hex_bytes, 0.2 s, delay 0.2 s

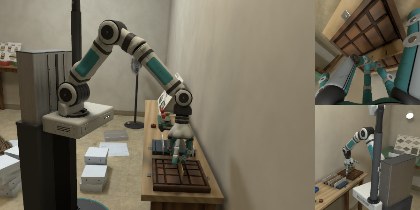R 125 477 901, 1 96 -27, 100 0 3, 2, tips 0 -7 146, 112 -36 129, 6 8 145, -6 8 145, -112 -36 129. Base. Camera 551, 2 27 96, 100 -7 0

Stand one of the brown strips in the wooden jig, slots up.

80C80582983E7FF7EEFFF800800800800800800800800800800800800800800800800800800
